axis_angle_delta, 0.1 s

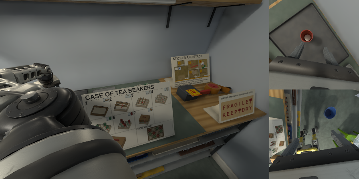R 358 -185 403, 0 0 -100, 0 -100 0, 110. L -26 823 117, -12 39 -91, 95 30 0, 66. Base. Head 52 36. Camera 93 69 527, 49 63 -59, 79 -61 0

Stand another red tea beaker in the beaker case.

right position: 0.0 0.0 0.0
left position: -3.6 2.2 -0.2; rotation: 0.37 0.30 -0.88 0.4
base: 0.0 0.0 0.0
